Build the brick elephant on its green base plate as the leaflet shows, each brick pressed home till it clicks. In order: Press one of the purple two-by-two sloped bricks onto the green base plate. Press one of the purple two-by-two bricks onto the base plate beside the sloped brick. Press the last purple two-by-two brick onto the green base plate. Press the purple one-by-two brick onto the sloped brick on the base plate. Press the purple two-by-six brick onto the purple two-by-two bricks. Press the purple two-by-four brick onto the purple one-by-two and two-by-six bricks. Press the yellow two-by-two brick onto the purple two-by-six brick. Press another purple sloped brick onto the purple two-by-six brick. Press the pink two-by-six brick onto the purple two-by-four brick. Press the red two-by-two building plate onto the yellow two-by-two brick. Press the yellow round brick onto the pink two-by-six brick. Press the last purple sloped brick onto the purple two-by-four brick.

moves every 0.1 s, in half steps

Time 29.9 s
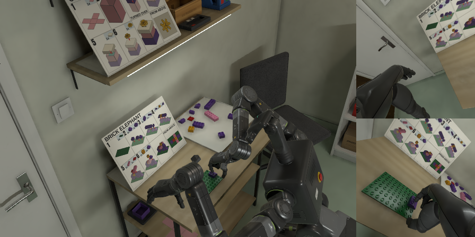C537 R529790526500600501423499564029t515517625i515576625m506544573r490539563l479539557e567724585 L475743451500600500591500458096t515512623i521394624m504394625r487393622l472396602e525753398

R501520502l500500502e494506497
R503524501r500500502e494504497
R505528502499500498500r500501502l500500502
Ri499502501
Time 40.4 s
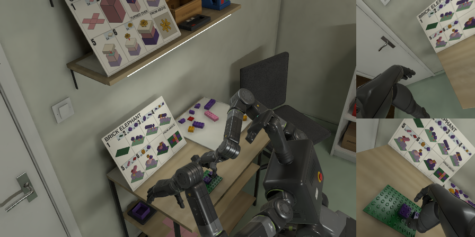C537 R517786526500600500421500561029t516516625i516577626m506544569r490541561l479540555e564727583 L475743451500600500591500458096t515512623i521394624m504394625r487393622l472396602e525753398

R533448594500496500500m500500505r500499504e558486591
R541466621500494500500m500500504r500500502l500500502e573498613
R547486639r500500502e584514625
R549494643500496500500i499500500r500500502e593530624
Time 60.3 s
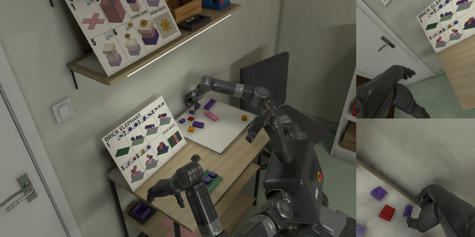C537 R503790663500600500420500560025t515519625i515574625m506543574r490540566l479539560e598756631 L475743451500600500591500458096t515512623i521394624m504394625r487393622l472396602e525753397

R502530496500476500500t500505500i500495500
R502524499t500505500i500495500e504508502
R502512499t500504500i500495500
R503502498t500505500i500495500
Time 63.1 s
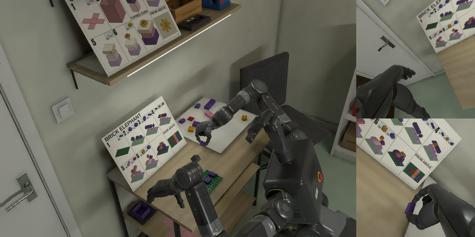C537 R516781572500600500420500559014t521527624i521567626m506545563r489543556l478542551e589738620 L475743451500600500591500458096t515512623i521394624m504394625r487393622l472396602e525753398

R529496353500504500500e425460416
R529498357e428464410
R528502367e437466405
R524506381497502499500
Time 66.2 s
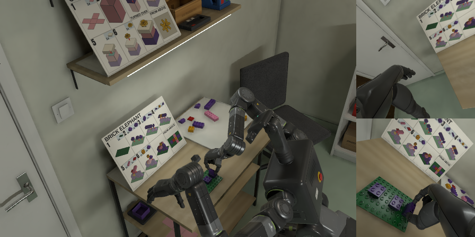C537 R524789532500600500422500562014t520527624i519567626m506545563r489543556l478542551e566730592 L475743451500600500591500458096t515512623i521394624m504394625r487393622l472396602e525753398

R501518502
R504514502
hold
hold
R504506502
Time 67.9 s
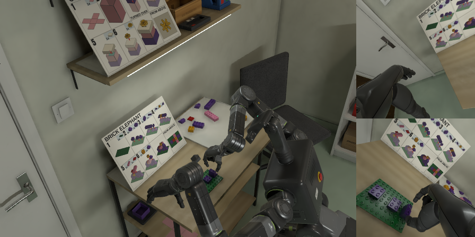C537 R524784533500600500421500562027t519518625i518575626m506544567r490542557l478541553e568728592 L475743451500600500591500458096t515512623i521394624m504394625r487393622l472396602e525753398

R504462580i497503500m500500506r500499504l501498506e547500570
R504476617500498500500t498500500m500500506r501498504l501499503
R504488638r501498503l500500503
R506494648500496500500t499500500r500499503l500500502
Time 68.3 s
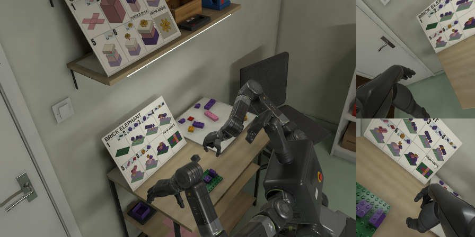C537 R525780556500600500421500561029t516517625i516577626m506544574r490539563l478540557e579731609 L475743451500600500591500458096t515512623i521394624m504394625r487393622l472396602e525753398

R507496650t499500500r500500502e593548604
R507498650r500501503l501499502e600546591
R507500650500498500500r500501502e597548574
R507498650e596552565
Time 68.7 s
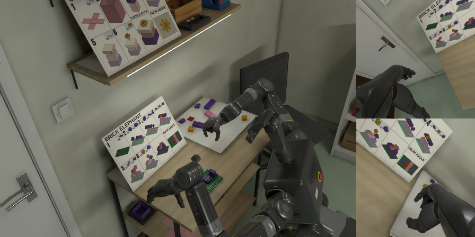C537 R527780584500600499419501559029t515517624i516577626m506544574r490540566l479539560e599740626 L475743451500600500591500458096t515512623i521394624m504394625r487393622l472396602e525753398

R507500650501498502500e591552552
R505498651501498502500e583550541
R506498648500496500500e572546530
R506498648e563538522
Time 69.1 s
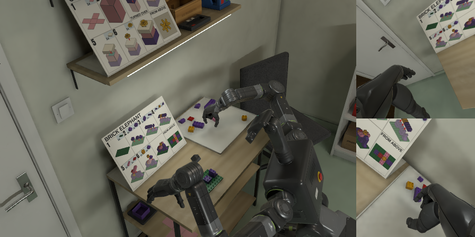C537 R528780613500600499418501557029t515517624i516577626m506544574r490540566l479539560e616750634 L475743451500600500591500458096t515512623i521394624m504394625r487393622l472396602e525753398

R507500650503496501500
R507500650
R505498651
R505498651501498502500
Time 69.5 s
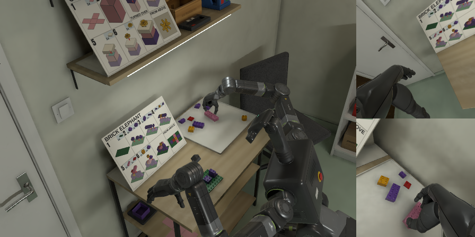C537 R530780642500600500417501556029t515517624i516577626m506544574r490540566l479539560e625756636 L475743451500600500591500458096t515512623i521394624m504394625r487393622l472396602e525753398

R505498647e504510500
R506500641500498500500e494504501
R506502632501498502500e484500500
R503514615501496502500e477504499
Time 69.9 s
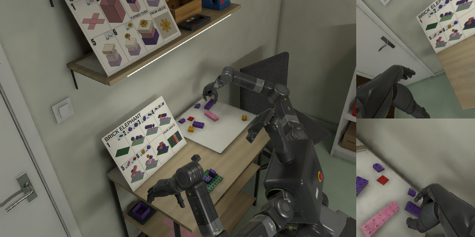C537 R532781669500600499416501555029t515517624i516577626m506544574r490540566l479539560e624757637 L475743451500600500591500458096t515512623i521394624m504394625r487393622l472396602e525753397

R500524594e477506499
R501536562503498501500
R500540532
R501526511
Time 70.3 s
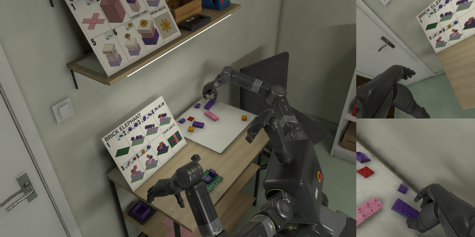C537 R532788681500600500416500554029t515517624i516577626m506544574r490540566l479539560e622759637 L475743451500600500591500458096t515512623i521394624m504394625r487393622l472396602e525753398

R501510502
hold
R501498497
hold
hold
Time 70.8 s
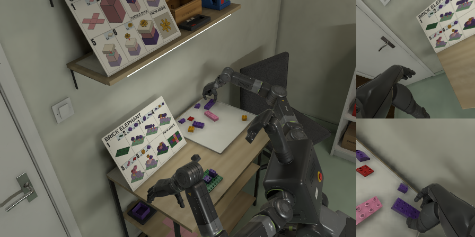C537 R532789681500600500416500554029t515517624i516577626m506544574r490540566l479539560e622760637 L475743451500600500591500458096t515512623i521394624m504394625r487393622l472396602e525753398

hold
R500496496
hold
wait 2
R501510497t500503500i500497500
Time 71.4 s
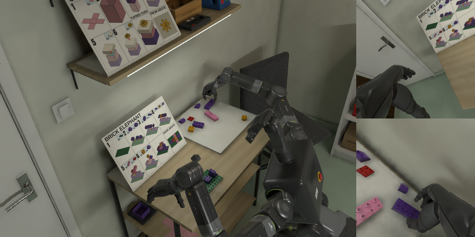C537 R532789681500600500416500554029t515517624i516577626m506544574r490540566l479539560e622760637 L475743451500600500591500458096t515512623i521394624m504394625r487393622l472396602e525753398

R501524497t500505500i500495500
R503530498t500505500i500494500
R503524498t500505500i500494500
R502512499t500504500i500494500
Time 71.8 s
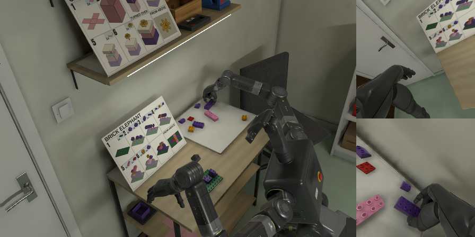C537 R532794680500600500416500554020t515522625i516571626m507544574r490540566l479539560e623762637 L475743451500600500591500458096t515512623i521394624m504394625r487393622l472396602e525753398

Rt500504500i500494500
Rt500505500i500494500
Rt500508498i500492498
Rt502524492i503476491m500500498r500500497l500500498
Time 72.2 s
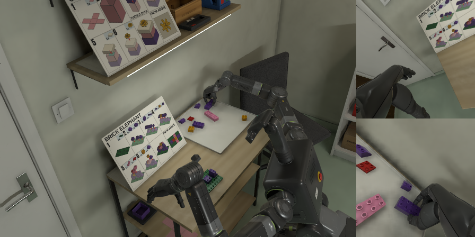C537 R532794680500600500416500554016t515524625i515567626m507544574r490540566l479539560e623762638 L475743451500600500591500458096t515512623i521394624m504394625r487393622l472396602e525753398

Rt504538484i507463482m500500497l501500497
Rt505541481i508461479m500500497r500500497
Rt505542481i509460479m500500497r500500497l501501497
Rm500500497r500500497
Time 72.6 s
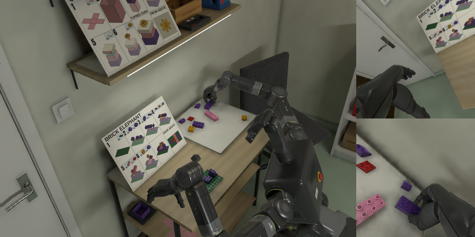C537 R532794680500600500416500554014t515526624i515566625m507544570r490540562l479540556e623762638 L475743451500600500591500458096t515512623i521394624m504394625r487393622l472396602e525753398

R502482499i508459478m500500497r500500497l500500498
R502458499m500500497r500500497l500500498
R500432484
R498420455t504541481m500500497r500501497l500501498
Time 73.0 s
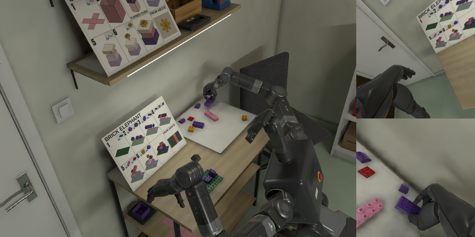C537 R532786679500600500416500554014t515526624i516566625m507544567r491540559l479540553e622760637 L475743451500600500591500458096t515512623i521394624m504394625r487393622l472396602e525753398

R494426416500502500500e501472497
R489448380m500500497l500501498e508474493
R488472357m500501498r499501499
R488490348499502498500
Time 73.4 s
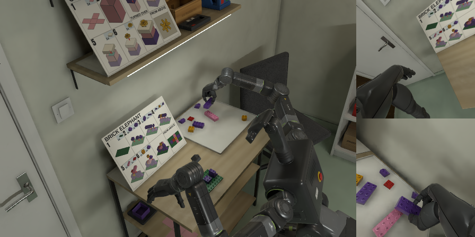C537 R529777660499600500416499555014t514526624i516566625m507544564r490541557l478541551e624756636 L475743451500600500591500458096t515512623i521394624m504394625r487393622l472396602e525753398

R487496344
R487498342499502498500t506541481r500502499l500501499e470478492
R487498344500502500500e461468488
R487498342498504501500
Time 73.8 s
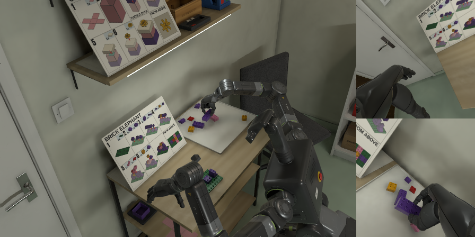C537 R525777626500600501417499556014t514526624i516566625m507545563r490543556l478542550e620752635 L475743451500600500591500458096t515512623i521394624m504394625r487393622l472396602e525753398

R487498344
R487500347497502499500e424464472
R486498345499502498500e417456462
R487496347e411452452
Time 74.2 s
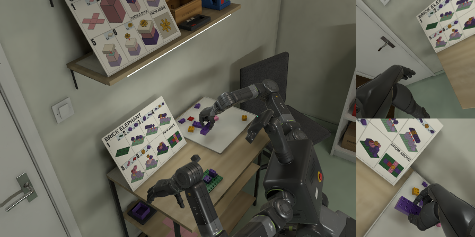C537 R521777597500600500419500558014t514526624i516566625m507545563r490543556l478542550e606745631 L475743451500600500591500458096t515512623i521394624m504394625r487393622l472396602e525753398

R488496346499502498500e404452440
R488496346e404450428
R487500344498502501500
R487500347498504501500
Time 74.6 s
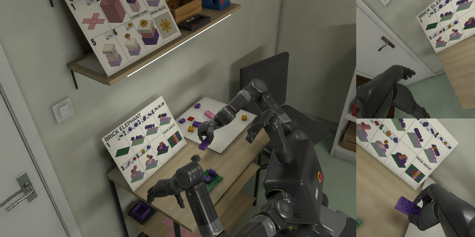C537 R517777567500600500419500559014t514526624i516566625m507545563r490543556l478542550e588735618 L475743451500600500591500458096t515512623i521394624m504394625r487393622l472396602e525753398

R488498346
R488496346500502500500e415466383
R490498352500502500500e425472375
R490500361e440476378
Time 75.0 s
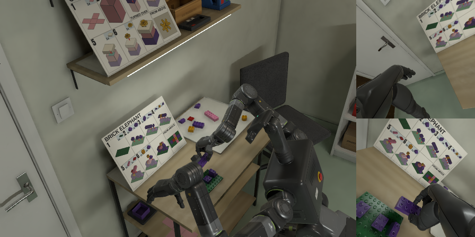C537 R514777537500600501421500561014t514526624i516566625m507545563r490543556l478542550e570729596 L475743451500600500591500458096t515512623i521394624m504394625r487393622l472396602e525753398

R493504378498502501500
R492506397498502501500
R494514421
R496524449
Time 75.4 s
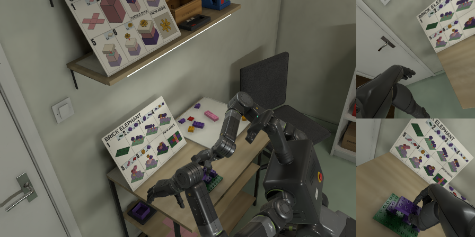C537 R511780518500600500421500562014t514526624i516566625m507545563r490543556l478542550e562728578 L475743451500600500591500458096t515512623i521394624m504394625r487393622l472396602e525753398

R500522475t507541481
R502512492
R503502498
hold
R503498501500502500500
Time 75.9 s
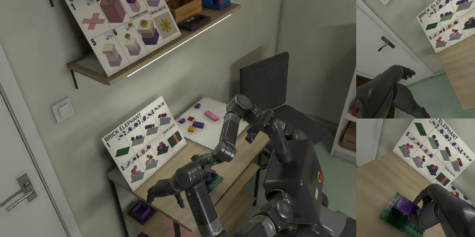C537 R511782516500600500421500562014t516526624i516566625m507545563r490543556l478542550e560729575 L475743451500600500591500458096t515512623i521394624m504394625r487393622l472396602e525753398

hold
hold
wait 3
R502498503
hold
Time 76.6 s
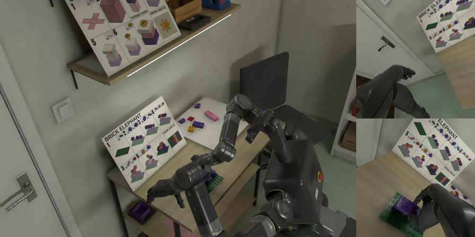C537 R511782517500600500422500562014t516526624i516566625m507545563r490543556l478542550e560729575 L475743451500600500591500458096t515512623i521394624m504394625r487393622l472396602e525753398

R504498502
hold
hold
R501506506500506500500
R500516509500510500500
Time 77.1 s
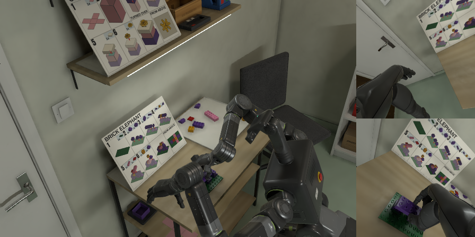C537 R511783517500600500423500564014t516526624i516566625m507545563r490543556l478542550e560729575 L475743451500600500591500458096t515512623i521394624m504394625r487393622l472396602e525753398

R501524506
R502524503
R503516501
R503508501
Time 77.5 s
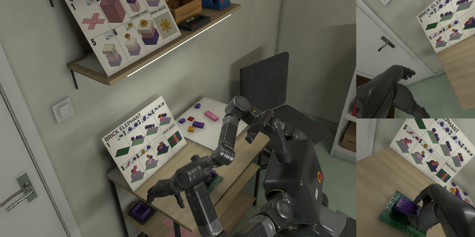C537 R511787518500600500425500566014t516526624i516566625m507545563r490543556l478542550e558731575 L475743451500600500591500458096t515512623i521394624m504394625r487393622l472396602e525753398

R503504501
hold
R503504501
R503506501
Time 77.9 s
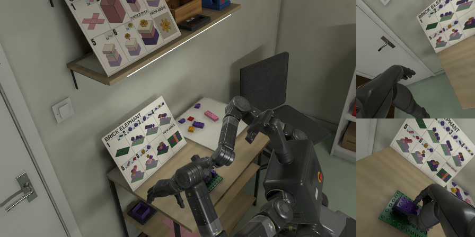C537 R511789518500600500425500566014t516526624i516566625m507545563r490543556l478542550e558732575 L475743451500600500591500458096t515512623i521394624m504394625r487393622l472396602e525753398

R503518501
R503526501e494510497
R503530501e494510497
R501530502
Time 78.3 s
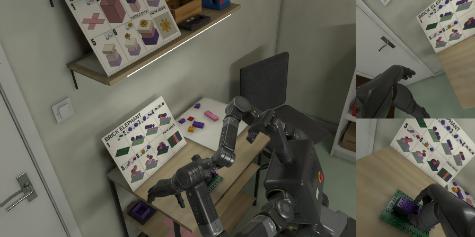C537 R511790517499600500425500566014t516527624i516566625m507545563r490543556l478542550e558732575 L475743451500600500591500458096t515512623i521394624m504394625r487393622l472396602e525753398

hold
hold
R503510501
R503502501
hold
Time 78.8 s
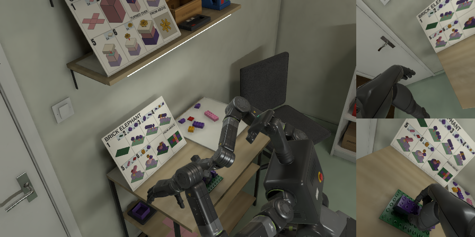C537 R511790517500600500425500566014t516526624i516566625m507545563r490543556l478542550e558732575 L475743451500600500591500458096t515512623i521394624m504394625r487393622l472396602e525753398

R504502502
hold
hold
R503502501500502500500
hold
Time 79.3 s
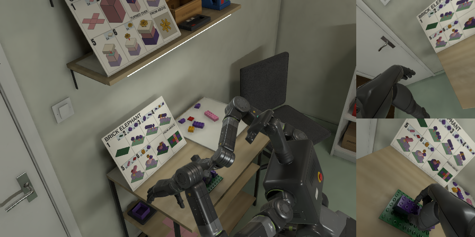C537 R511790518500600500425500566014t516526624i516566625m507545563r490543556l478542550e558732575 L475743451500600500591500458096t515512623i521394624m504394625r487393622l472396602e525753398

hold
R503500501t502522493i503478492
R503498501t501500500i500499500
R503496501t500499500i500501500
Rt500499500i500502500
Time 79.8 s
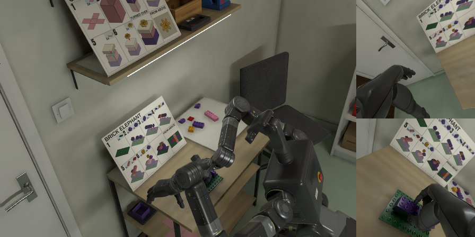C537 R511790518500600500425500566018t516524624i516568625m507545563r490543556l478542550e558732575 L475743451500600500591500458096t515512623i521394624m504394625r487393622l472396602e525753398

R504494502t500499500i500502500
R504490502t500498500i500502500
R504472502500496500500t500492500i500508500m500499504r500498504l500498503
R502456508500488500500i500508500m500498507r500499504l500499503
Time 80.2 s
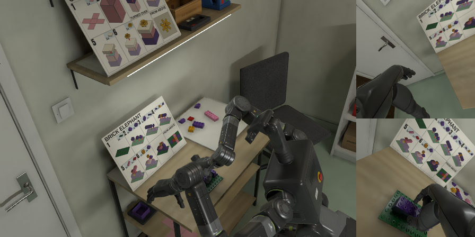C537 R511787518500600500424500565025t516519624i515573625m507544565r490542558l478541552e558731575 L475743451500600500591500458096t515512623i521394624m504394625r487393622l472396602e525753398

R504450535500474500500t500495500i500505500m500498508r500498507l501498506
R509456569500462500500m499500506l501499503
R513472608498454501500m499501504r500500504e555508634
R516484629498448501500t500501500r500500502l500500502
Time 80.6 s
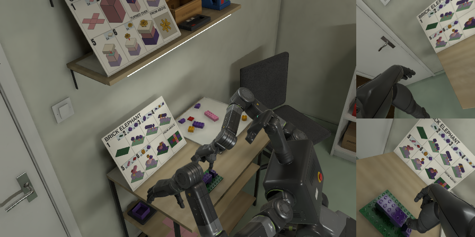C537 R513780532500600500410500544029t515516624i515576625m506544573r490541564l479540556e566730591 L475743451500600500591500458096t515512623i521394624m504394625r487393622l472396602e525753398

R514494639500444500500m500500502r500500502l500500503
R514496642500442500500l500500502
R508498645500440500500r500500502l500500502e602576631
R507498646500438500500e606576610
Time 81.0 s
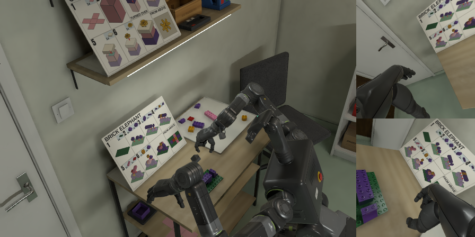C537 R516780559500600500400500506028t516517624i515577625m506543574r490541566l478539559e584741619 L475743451500600500591500458096t515512623i521394624m504394625r487393622l472396602e525753398

R503498648500436500500e599576586
R499498645500436500500e584570563
R495498645501436502500e563560542
R492500645501434502500e541552527
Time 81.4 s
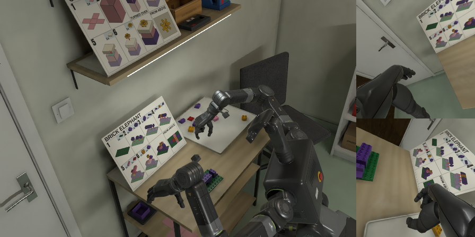C537 R516779587500600499406500465028t516517624i515577625m506543574r490541566l478539559e602755632 L475743451500600500591500458096t515512623i521394624m504394625r487393622l472396602e525753397

R488500645501434502500e511538512
R485500644500436500500
R483500636503440501500
R484508626503440501500
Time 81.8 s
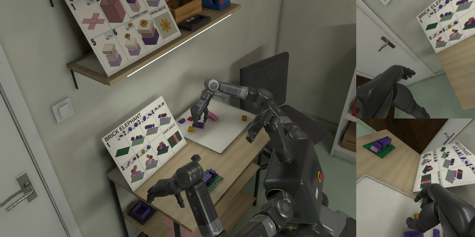C537 R514780614500600499428500430028t516517624i515577625m506543574r490541566l478539559e601761633 L475743451500600500591500458096t515512623i521394624m504394625r487393622l472396602e525753397

R483516608503444501500
R487526588502448499500
R493536557502452499500
R497540531503460501500
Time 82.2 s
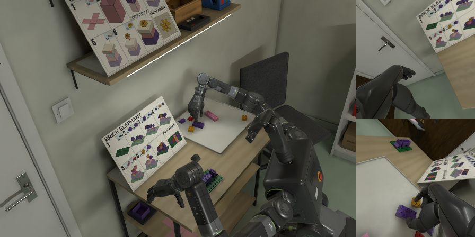C537 R512786630500600499456499410028t516517624i515577625m506543574r490541566l478539559e588761628 L475743451500600500591500458096t515512623i521394624m504394625r487393622l472396602e525753397

R500530512503476501500
hold
hold
hold
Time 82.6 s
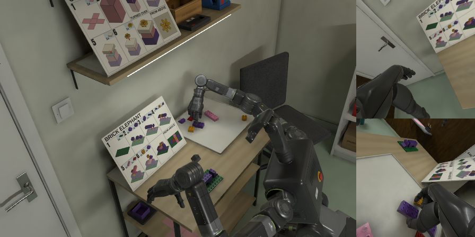C537 R512788631500600500462500408028t516517624i515577625m506543574r490541566l478539559e585762626 L475743451500600500591500458096t515512623i521394624m504394625r487393622l472396602e525753397

hold
R502498499500498500500
R502500499t499503500i499497500
R502512499500500500500t499505500i499495500
